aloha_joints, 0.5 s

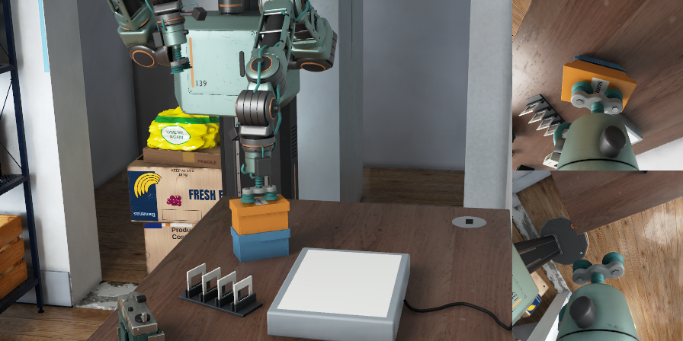R joints 142 3 66 92 52 -52 98, 457 46 1070, -2 15 -99, 100 4 -2, 40. L joints 120 4 -8 67 -8 -52 37, 676 317 850, 0 0 -100, -61 79 0, 40. Torso joints 572. Camera 2211 938 1386, -89 -36 -28, -37 93 -3
[2.086, 0.070, -0.139, 1.174, -0.139, -0.903, 0.638, 1.00, 2.480, 0.046, 1.148, 1.612, 0.909, -0.903, 1.715, 1.00, 0.572]

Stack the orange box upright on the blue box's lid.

[2.342, 0.010, -0.202, 1.491, -0.171, -0.639, 0.640, 1.00, 2.481, 0.046, 1.149, 1.612, 0.909, -0.904, 1.715, 1.00, 0.572]
